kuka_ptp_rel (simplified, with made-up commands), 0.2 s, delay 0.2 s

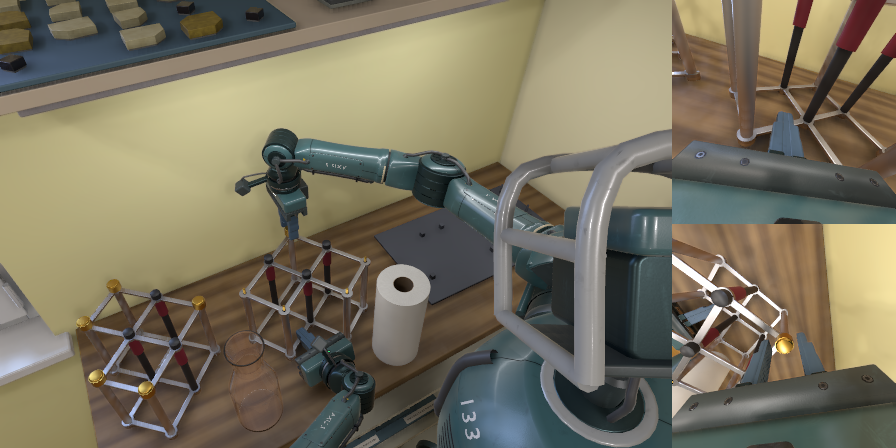R joints 84 31 -76 55 -101 96 -36, 607 -274 187, 1 0 -100, 86 -52 1, 36. L joints 54 1 -107 79 -26 -63 -75, 494 -144 26, 88 -39 -29, -40 -92 1, 0. Torso joints 324. Base. Camera 123 308 906, 38 -62 -69, -85 -52 -1

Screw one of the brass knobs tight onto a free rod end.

R: PTP_REL {A1 0.46, A2 -0.14, A3 -0.98, A4 -0.39, A5 0.71, A6 -0.11, A7 -24.18}
